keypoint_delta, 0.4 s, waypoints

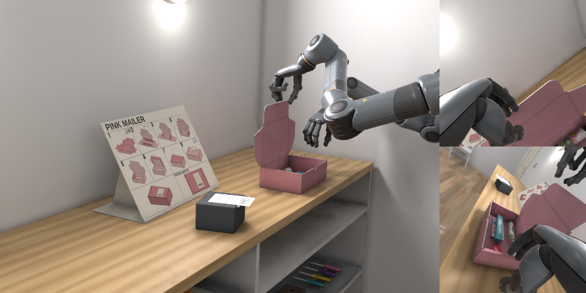R 378 436 2027, -7 100 -4, -81 -8 -58, 41, tips 17 18 124, 26 75 125, 6 76 125, -15 75 121. L 227 259 1907, -11 99 7, 84 13 -53, 25, tips 17 -27 123, 25 -68 124, 6 -69 124, -13 -40 65. Base. Camera 1406, 0 22 98, 100 -2 0

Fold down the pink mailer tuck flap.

R472514463481500498529502491t500506499i499493498m500496499r500499500 L466483523503501498495499503t500503501i500499500r500500501 B500500500
